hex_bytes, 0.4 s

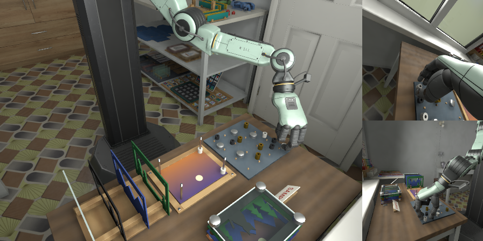R 354 544 597, 0 100 0, 10 0 -99, 21, tips 20 36 149, 31 76 150, 8 76 150, -13 48 79. Base. Camera 1304, 0 61 79, 100 -1 0

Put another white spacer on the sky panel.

7FF80687C800800800EBA7FF8528008007B38008007BB801800800800800800800
